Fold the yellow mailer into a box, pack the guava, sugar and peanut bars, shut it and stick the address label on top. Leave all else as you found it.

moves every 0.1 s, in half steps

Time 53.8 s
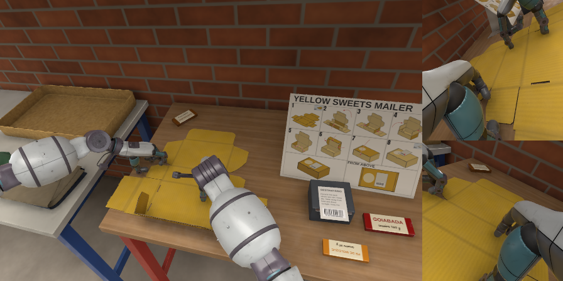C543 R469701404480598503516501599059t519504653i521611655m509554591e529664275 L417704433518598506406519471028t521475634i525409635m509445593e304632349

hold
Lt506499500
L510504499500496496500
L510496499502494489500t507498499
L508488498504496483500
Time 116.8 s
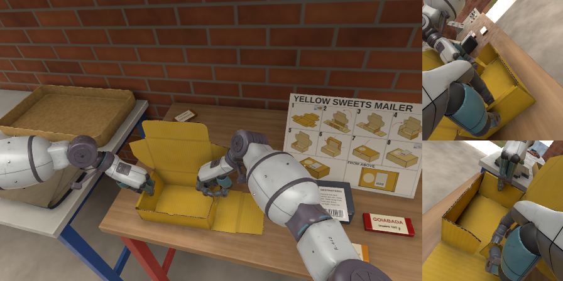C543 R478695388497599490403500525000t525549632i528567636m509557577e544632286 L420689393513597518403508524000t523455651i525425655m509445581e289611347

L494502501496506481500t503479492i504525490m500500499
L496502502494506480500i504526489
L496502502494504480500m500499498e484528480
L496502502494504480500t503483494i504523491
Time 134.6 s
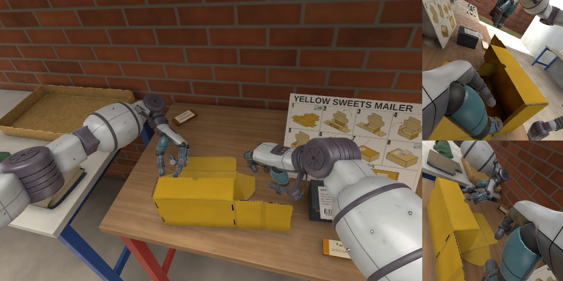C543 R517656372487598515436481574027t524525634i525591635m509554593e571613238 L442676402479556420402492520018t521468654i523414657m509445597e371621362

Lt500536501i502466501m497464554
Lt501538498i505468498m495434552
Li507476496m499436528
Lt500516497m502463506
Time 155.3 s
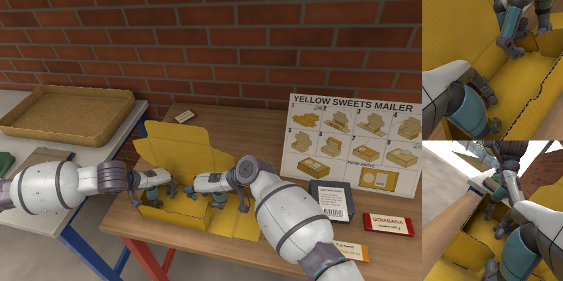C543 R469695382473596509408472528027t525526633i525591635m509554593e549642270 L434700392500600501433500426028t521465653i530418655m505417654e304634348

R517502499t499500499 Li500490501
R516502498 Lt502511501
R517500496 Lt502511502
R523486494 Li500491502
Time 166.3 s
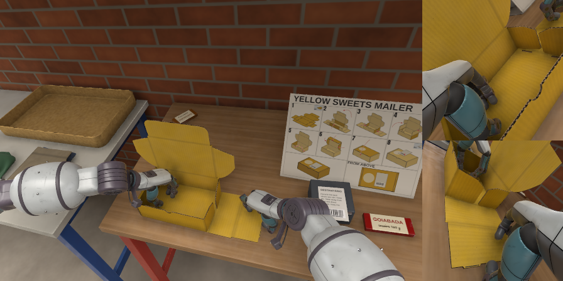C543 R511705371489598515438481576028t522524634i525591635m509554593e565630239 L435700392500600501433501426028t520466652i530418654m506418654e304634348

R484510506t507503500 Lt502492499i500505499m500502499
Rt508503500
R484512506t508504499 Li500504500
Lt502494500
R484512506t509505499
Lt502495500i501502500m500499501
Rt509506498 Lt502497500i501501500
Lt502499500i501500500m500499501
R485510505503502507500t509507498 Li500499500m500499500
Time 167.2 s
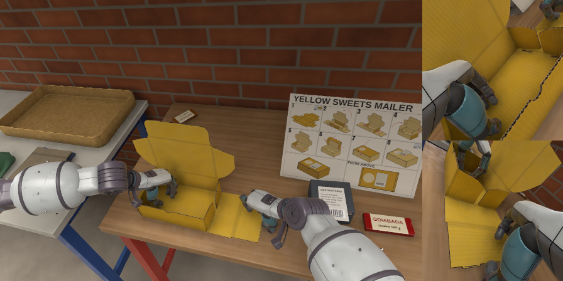C543 R511705371489598516438481576029t523524634i525591635m509554593e565630240 L435700392499600501433500426027t520466653i530419654m506418654e304634348

R485506505508502510500t509507498 Lt501500500
R488504504510504511500
R488500504510504511500t509508498 Lt502499501
R488498504510502511500t508508497 Lt503496500i500500501
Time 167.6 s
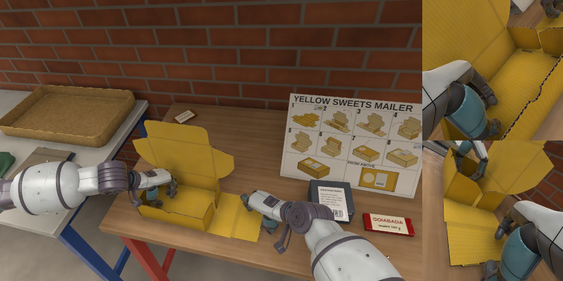C543 R511705371484596521439473575028t525524634i525591635m509554593e565632236 L434700392499600501433500426027t519466652i529420653m506418654e304634348

R488494504512502510500 Lt503495500i500501501m500501500
R488494504511502509500e501504484
R488492507509504508500t506508497 Lt503496500i501499500
R488492507505504508500 Lt503497500i501498500m500499500
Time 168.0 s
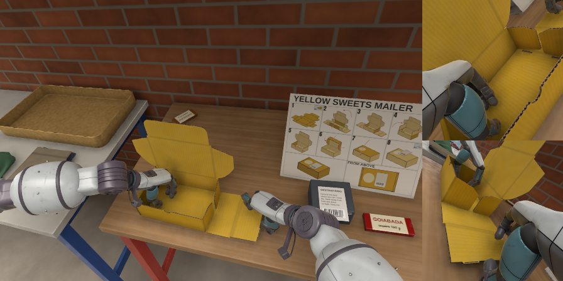C543 R511702371479594528441465572027t526525633i525591635m509554593e565633233 L434700392499600501433500426026t519466652i529421654m506419654e304634348

R486494507503502507500t505508498 Lt503498500
R486496507 Lt503499501i500498501
R486498507501502503500t504507499
R486496507 Lt503498500i500499501
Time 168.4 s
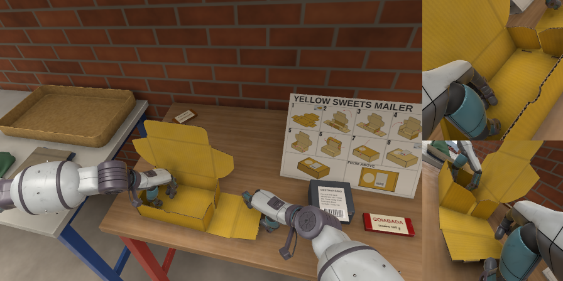C543 R511700371477593529441463572026t527526632i525591635m509554593e565633232 L434700392499600501433500426027t518466652i529420654m506418654e305634348

R486496507t503507500 Lt503499500
Rt503506500 Li501498501
Rt503506500
R490506508t503506500
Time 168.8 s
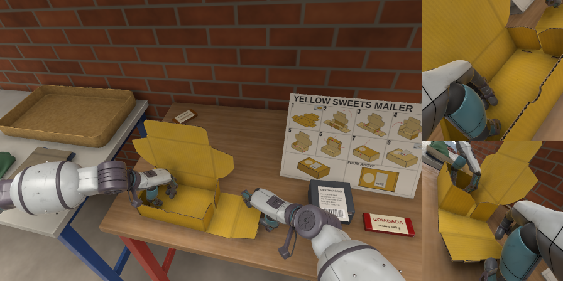C543 R511699371476593529442462572026t526527632i525591635m509554593e566632232 L434700392499600501433500426027t519466652i530421654m506418654e304634348

hold
Rt502505501
R489500510 Lt503498500
R487492509
R486486510
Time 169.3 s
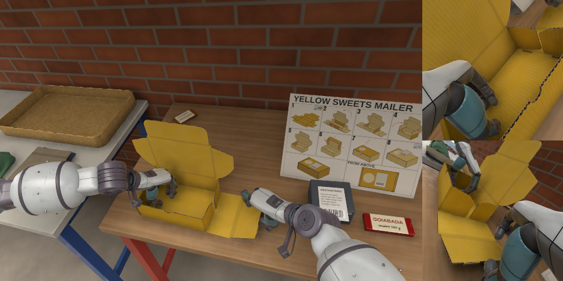C543 R510697371476593529442462572027t525525634i525591635m509554593e566631232 L434700392499600501433500426027t519467652i530421654m506418654e304634348

R486484510 Lt503497500i500499500
R486484510 Lt503496500
R487484509t502506499 Lm500501500
R485478509 Lt503495500i500501500
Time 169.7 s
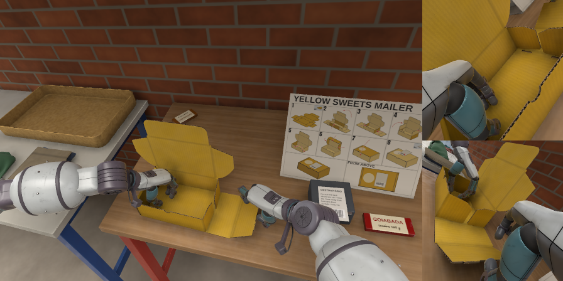C543 R509694371476593529442462572026t525526634i525591635m509554593e566630232 L434700392499600501433500426027t519466652i530420653m506418654e304634348

R481470511 Lt503494500
R477464514t501504499
R478464512t499498500e506480509
R478464512t498495500e506480509 Lt503496500
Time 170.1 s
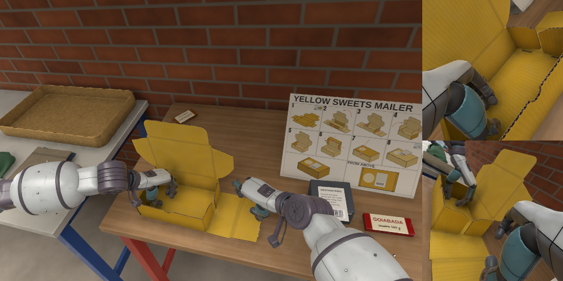C543 R504686373476593530442462572022t526531633i525591635m509554593e567627234 L434700392499600501433500426026t519465652i529420653m506419654e304634348

R475466513e504486512 Lt503497500i500500501
R472470513e501492513 Lt503498500m500499500
R474474514e501492513 Lt503499500
R498496506 Li500498500
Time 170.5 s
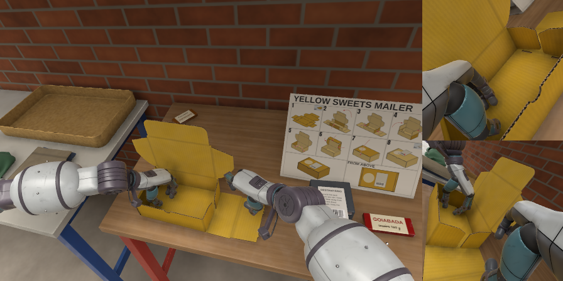C543 R499678374477593530442462572026t525526633i525591635m509554593e568624236 L434700392500600501433500426027t519466652i529421654m506418654e304634348

R527524496 Lt503499501i500497501
R547540490 Lt503498501i500498501
R550542492 Lt503495500i500501500m500501500
R549540491 Lt503496500
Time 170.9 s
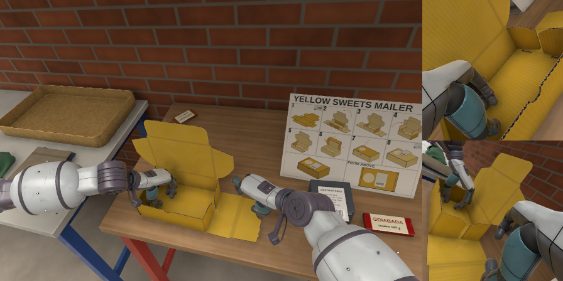C543 R506683372476592530442462572026t525526633i525591635m509554593e568625233 L434700392499600501433500426026t518466652i529420654m506418654e304634348

R549536491500500500500 Lt503497500i501499500
R547514485 Lt503498500
R544490483 Lt503499500i500499501m500499500
R530484491
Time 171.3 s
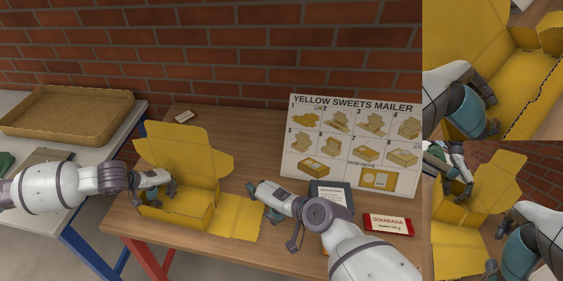C543 R515686368476592530442461572026t525526633i525591635m509554593e569625227 L434700392499600500433500426026t519466652i530420653m506419654e304634348

Lt503497500
R502506504 Li500499500
Lm500501500
Lt503496500
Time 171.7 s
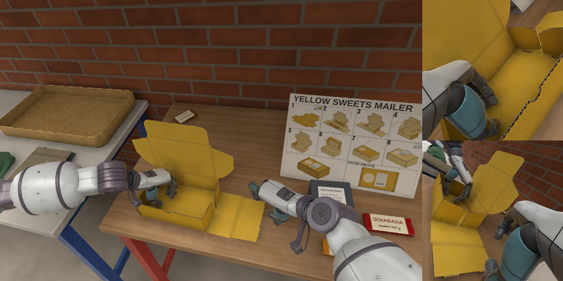C543 R516685368476592530442462572026t525526633i525591635m509554593e569624226 L434700392499600501433500426027t519466652i529420653m506418654e304634348

Lt503495500i500501501
R497518508495500497500e501496510 Lt503494500m500501500
R492546512487500491500e499498528 Li500502500
R487568516481500485500 Lt503495500i501500500
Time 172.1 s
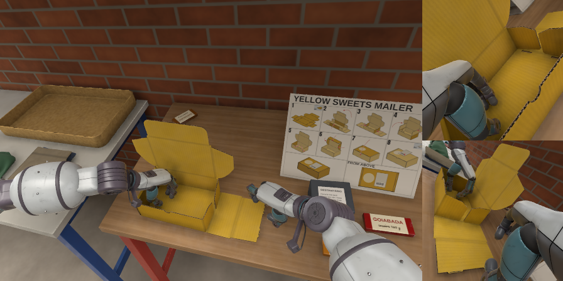C543 R515690368480595525441468574026t525526633i525591635m509554593e569624229 L434700392499600501433500426026t518466652i529420654m506419654e304634348

R487576516479502484500 Lt503497500i500499500m500499500
R489570514483502486500 Lt503498500
R492556509 Lt503499500
R496544507 Li500498501
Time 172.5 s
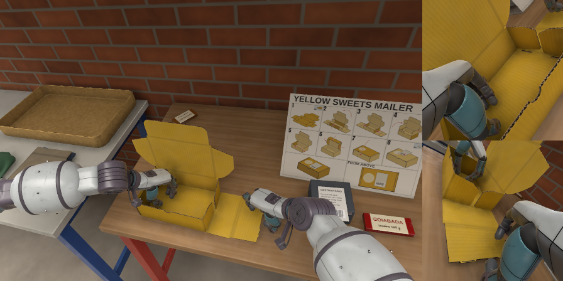C543 R513703369487598516439480577026t525526633i525591635m509554593e567628237 L434700392499600501433500426027t518466652i529420653m506418654e305634348

R498534506498500499500 Li500499501
R496524507 Lt503496500i500500501
R493514507 Lm500501500
R491508506
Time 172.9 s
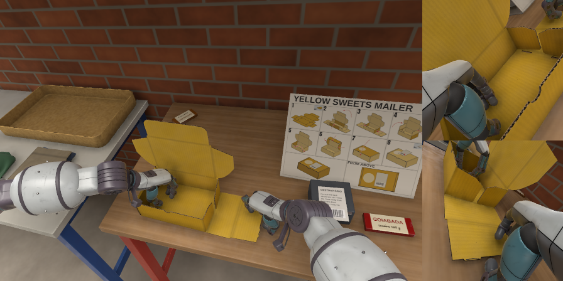C543 R512706370488598515439480577026t524526633i525591635m509554593e566630238 L434700392500600501433500426026t518466652i529421654m506418654e304634348

R488508507
R487508509t500499501 Lt503497500i501499500m500499500
R486508510 Lt503498500i501498500
R487508509 Lt503499501
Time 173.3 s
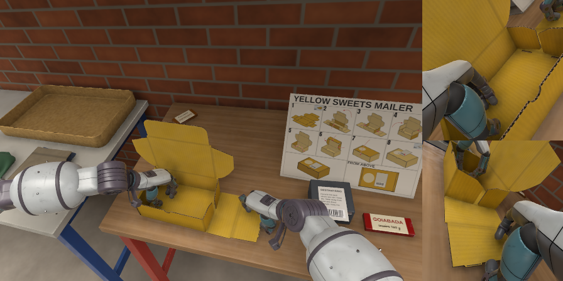C543 R510706371488598515439481577027t523525633i525591635m509554593e565630239 L434700392499600501433500426027t519466652i530420653m506418654e304634348

R491508506 Lt503498501i500499501
Lt503495500i500501500m500501500
hold
R494508506503500502500t502501501 Lt503496500
R494504506506500506500t503501501 Lt503497500i500500501
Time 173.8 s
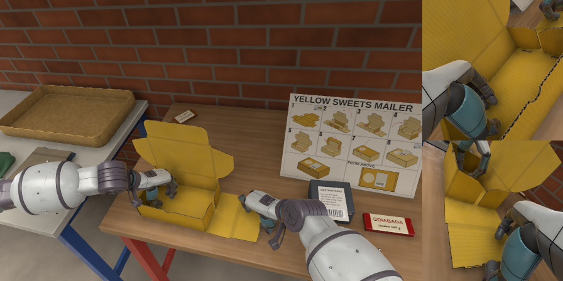C543 R510705371488598516439480577028t523524634i525591635m509554593e565630239 L434700392499600501433500426026t519465652i529420653m506419654e305634348

R495502504511500509500t503502500 Lt503498500m500499500
R497500505512500510500e502504482
R497498505512502510500t504503499 Lt503499501i500498501
R497496505511502509500
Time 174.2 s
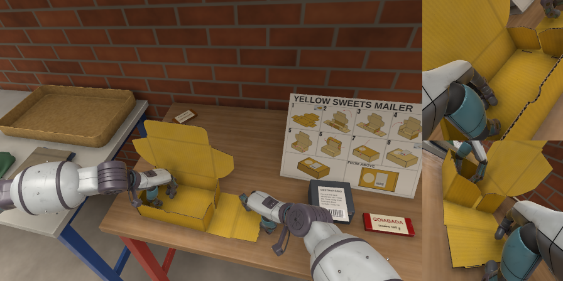C543 R510704371482596523440471575028t523524634i525591635m509554593e566631236 L434700392499600501433500426027t518466652i529421654m506418654e304634348

R495496504511500509500
R495494504511500509500t504503499 Li501497501
R495496504508500510500t504504499 Lt503500501
R495496504507502507500
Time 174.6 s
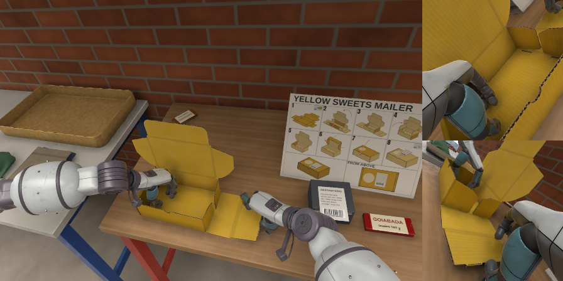C543 R510702371477593530442462572027t524525633i525591635m509554593e565633232 L434700392499600501433500426026t519466653i530420654m506418654e304634348

R494496506506502506500
R494494506506500506500t503503499
R494492506506500506500t503503499
R491488506506502506500 Lm500499501
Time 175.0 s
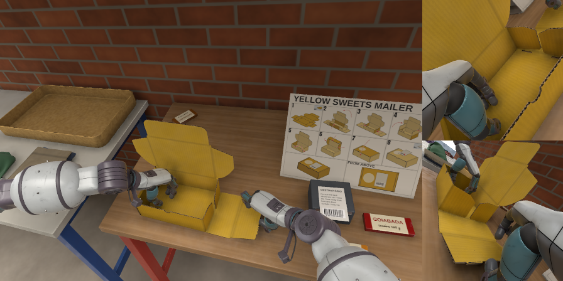C543 R510699371473590534444457571026t524526633i525591635m509554593e565635230 L434700392499600501433500426026t519466653i530420654m506418654e305634348

R488484507506502506500
R486482507 Lt503501500
R486484507503500502500
R485484509503500502500
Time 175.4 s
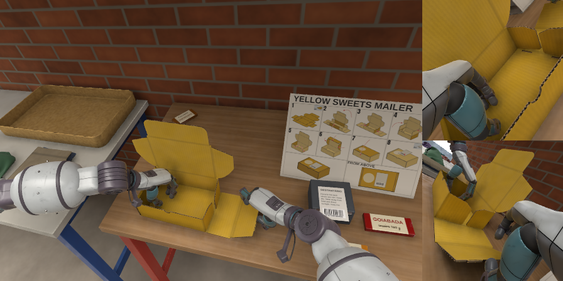C543 R508695371472589537445454569026t525527632i525591635m509554593e565635229 L434700392499600501433500426027t519466652i530421654m506418654e304634348

R483482508t502502501
R479476510t502501501 Lt503499501
R474472511e507480512 Lt503498501i500498501
R471470512e506478513
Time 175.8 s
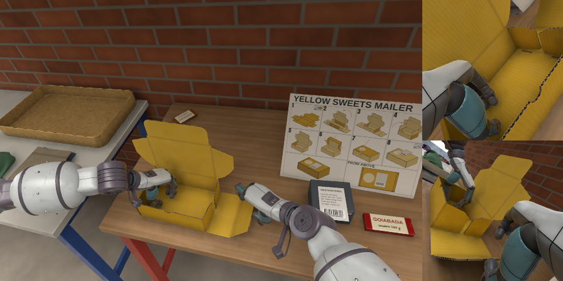C543 R504689372471588537445453569026t525527633i525591635m509554593e566632230 L434700392499600501433500426027t519466652i530420654m506417654e304634348

R472470513e506480513
R470472514t501501501e505484515 Lt503500501
R470476514e504488517 Li500497501
R470472517e504488517
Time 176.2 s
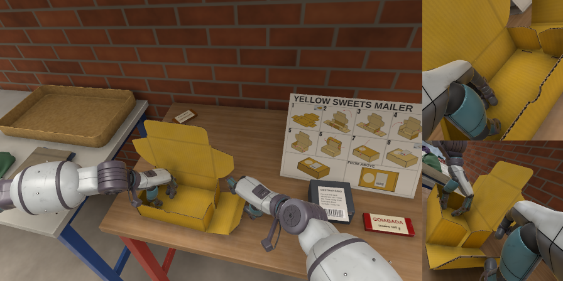C543 R499683374471588537445453569026t526526634i525591635m509554593e567629233 L434700392499600501433500426027t519466653i530420654m506417655e304634348

R469476515t500501500e502488518
R469476515t499500500e501488520
R472484513499500502500t499500499e500492514
R486492510e499496509
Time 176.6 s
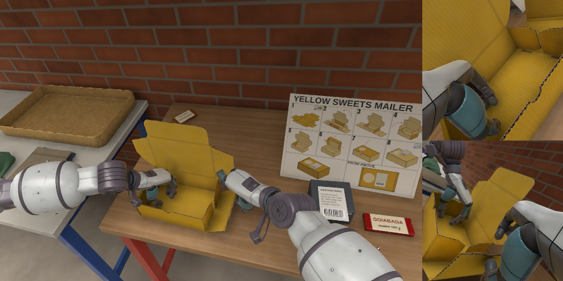C543 R492677376471588537445453569026t524526634i525591635m509554593e567626236 L434700392499600501433500426027t519466653i530420654m506417655e305634348

Re501500503
R501504506
hold
hold
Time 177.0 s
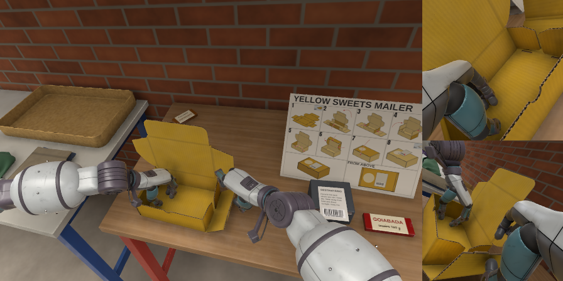C543 R492677376471588537446453569026t524526633i525591635m509554593e567626237 L434700392499600501433500426027t519466653i529420654m506417655e304634348

R515516503
R528526497498500499500
R538532493497500498500
R537532495495500497500
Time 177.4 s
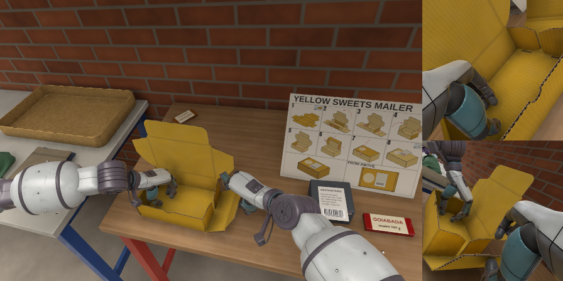C543 R496680375471589537445453570026t524526633i525591635m509554593e567627234 L434700392499600501433500426027t519466653i529420654m506417655e304634348

R537532495493500496500
R537530495493500496500
R538530493493500496500
R538528493493500496500
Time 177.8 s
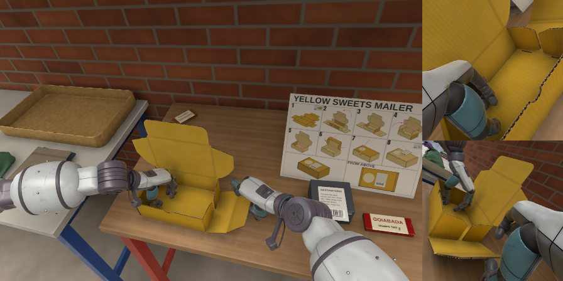C543 R503685372474591533444458571026t524526633i525591635m509554593e567627232 L434700392499600501433500426027t519466653i529420654m506417655e304634348

R545522493e505490489
R550516489
R547496485498500499500
R539482484
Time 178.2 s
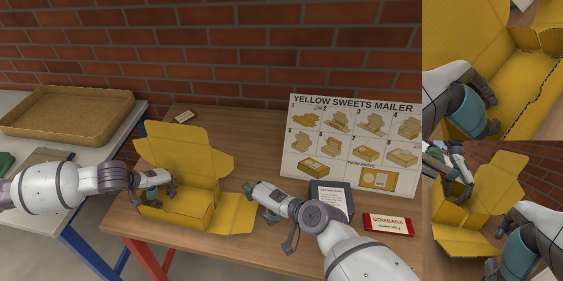C543 R513687369475592532443460572026t524526633i525591635m509554593e568625228 L434700392499600501433500426027t519466653i529420654m506417655e304634348

R523482494
hold
R501504506
hold
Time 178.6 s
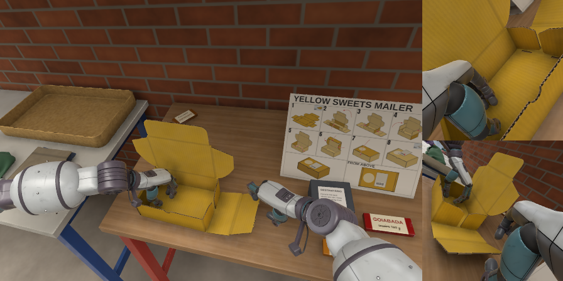C543 R515685368475592531443460572026t524526633i525591635m509554593e569624226 L434700392499600501433500426027t519466653i529420654m506417655e304634348

hold
Rt500497504i499504506
Rt500487515i497516516
Rt500474519i497529517
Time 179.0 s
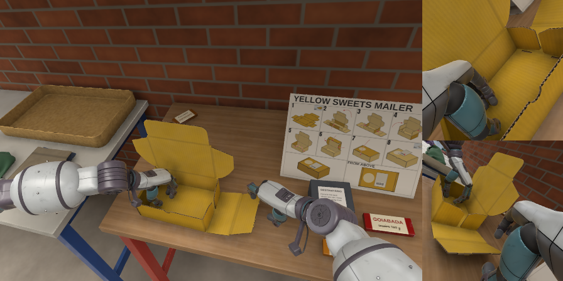C543 R515684368475592531443460572041t524517644i522604649m509554593e569623226 L434700392499600501433500426026t519466653i529420654m506417655e304634348

Rt498468513i499527510
Rt499476504i500519501
Rt498488499
Rt498495499
